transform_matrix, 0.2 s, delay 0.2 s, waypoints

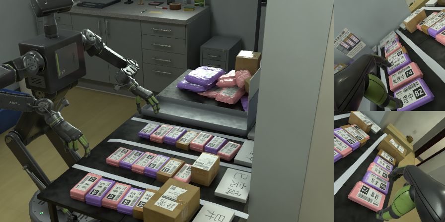R 439 -396 186, 8 0 -100, 100 2 8, 84, tips 15 -3 124, 24 96 125, 7 96 125, -10 40 66, -21 39 59. L 465 139 130, 24 1 -97, -97 -2 -24, 84, tips 15 3 124, 24 -97 125, 6 -97 125, -10 -40 66, -21 -39 60. Base. Camera 1420 -1477 1073, -41 79 -45, 89 46 -2
right matrix: -0.024 0.997 0.079 0.439 1.000 0.023 0.005 -0.396 0.003 0.079 -0.997 0.186; gripper: 0.084; thumb: 0.015 -0.003 0.124; index: 0.024 0.096 0.125; middle: 0.007 0.096 0.125; ring: -0.010 0.040 0.066; little: -0.021 0.039 0.059
left matrix: 0.026 -0.970 0.243 0.465 -1.000 -0.024 0.011 0.139 -0.005 -0.243 -0.970 0.130; gripper: 0.084; thumb: 0.015 0.003 0.124; index: 0.024 -0.097 0.125; middle: 0.006 -0.097 0.125; ring: -0.010 -0.040 0.066; little: -0.021 -0.039 0.060
base: 0.000 0.000 0.000

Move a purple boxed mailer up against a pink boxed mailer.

right matrix: -0.024 0.997 0.079 0.439 1.000 0.023 0.006 -0.396 0.004 0.079 -0.997 0.186; thumb: 0.015 -0.003 0.125; index: 0.023 0.096 0.125
left matrix: 0.025 -0.997 0.074 0.468 -1.000 -0.024 0.009 0.138 -0.007 -0.074 -0.997 0.180; gripper: 0.085; thumb: 0.015 0.004 0.124; index: 0.024 -0.098 0.125
base: 0.001 0.000 0.000
